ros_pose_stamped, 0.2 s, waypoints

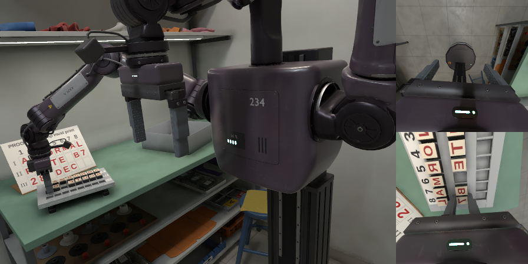R 441 -651 64, 1 0 -100, 18 98 1, 26. L 375 7 344, 0 0 -100, 0 -100 0, 110. Base. Camera 593 360 469, -63 -73 -27, -74 67 -8
right_pose: {position: {x: 0.4414, y: -0.6513, z: 0.0639}, orientation: {x: 0.089, y: 0.996, z: 0.003, w: 0.003}}
right_gripper: {position: 0.0255}
left_pose: {position: {x: 0.3749, y: 0.0073, z: 0.3435}, orientation: {x: -1.000, y: 0.000, z: 0.001, w: 0.001}}
left_gripper: {position: 0.1100}
base: {forward: 0.0000, left: 0.0000, turn_left: 0.000}

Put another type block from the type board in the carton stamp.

right_pose: {position: {x: 0.4395, y: -0.6523, z: 0.0635}, orientation: {x: 0.089, y: 0.996, z: -0.001, w: 0.002}}
right_gripper: {position: 0.0375}
left_pose: {position: {x: 0.3749, y: 0.0070, z: 0.3435}, orientation: {x: -1.000, y: 0.000, z: 0.001, w: 0.001}}
base: {forward: -0.0001, left: 0.0001, turn_left: 0.000}
